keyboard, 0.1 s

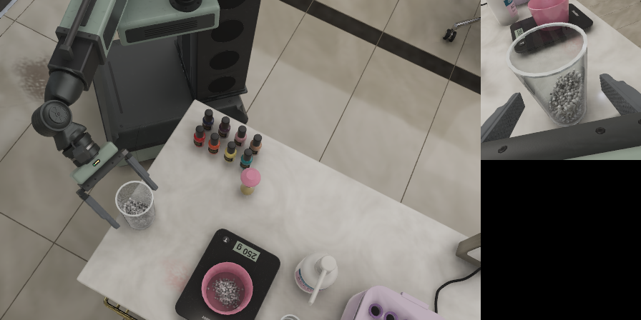R -148 1065 335, 64 54 -54, -64 0 -77, 110. Camera 1926, 8 92 39, 100 -9 0

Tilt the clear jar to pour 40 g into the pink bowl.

> a10 w9
